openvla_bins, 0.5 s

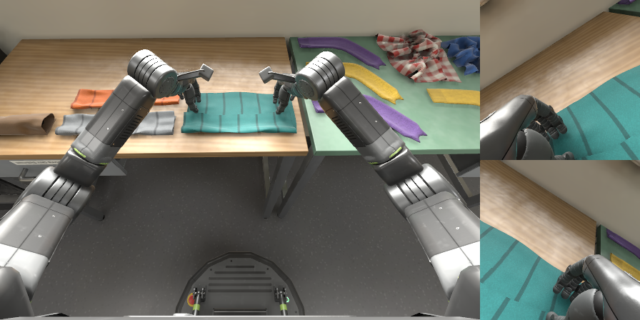R 115 -165 642, -15 48 87, 0 -88 48, 26, tips 15 26 124, 21 67 125, 4 68 125, -12 68 122, -28 70 109. L -133 -170 643, 14 48 87, 2 88 -48, 26, tips 15 -26 125, 21 -67 126, 4 -67 125, -13 -68 121, -27 -69 109. Base. Head 0 52. Camera 1270, 0 -50 -86

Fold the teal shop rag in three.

127 116 126 128 128 128 70 128 128 128 128 128 128 128 128 128 128 128 128 128 128 128 128 116 126 128 128 128 69 128 128 128 128 128 128 128 128 128 128 128 128 128 128 128 128 128 128 128 128
